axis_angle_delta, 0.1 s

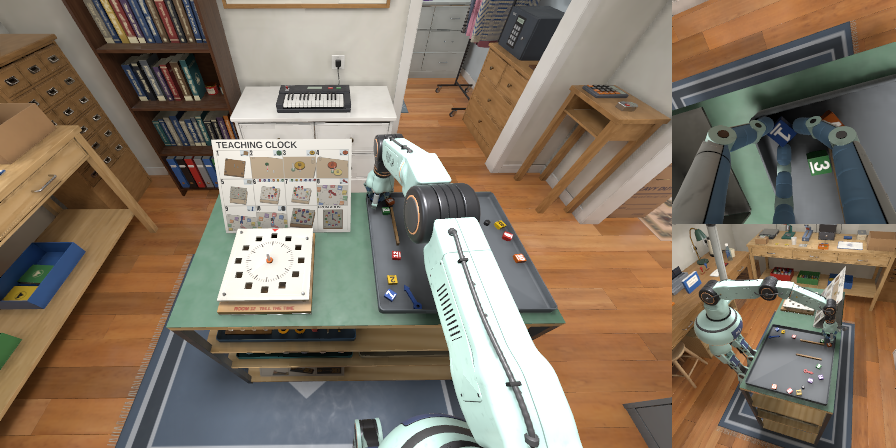R 733 64 27, 18 1 -98, -71 -70 -13, 29, tips 0 -22 148, 18 10 147, -21 12 147. Base. Head 0 50. Camera 47 210 702, 64 0 -77, 0 -100 0

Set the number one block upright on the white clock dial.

position: 0.0 0.0 0.0; gripper: 2.6; thumb: 0.0 0.0 -0.1; index: -0.5 -0.3 0.0; middle: 0.0 0.0 -0.1
base: 0.0 0.0 0.0
head: 0.1 0.0
